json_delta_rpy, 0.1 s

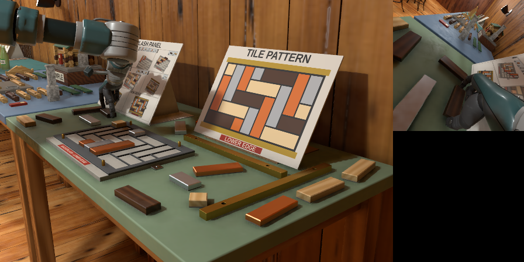R 580 -100 867, 1 1 -100, 51 86 2, 49, tips 15 2 124, 15 87 122, 6 44 65, -10 41 58, -21 41 52. Base. Camera -559 -1092 1232, 84 46 -29, 47 -88 -2

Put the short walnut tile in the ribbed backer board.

{"arm": {"position": {"x": -1.5, "y": -1.3, "z": 14.0}, "rotation": {"roll": 0.0, "pitch": 0.1, "yaw": 0.3}, "grip": 0.35, "middle": {"middle_x": 0.0, "middle_y": 0.5, "middle_z": -1.5}, "little": {"little_x": -0.3, "little_y": 0.9, "little_z": -1.1}}}
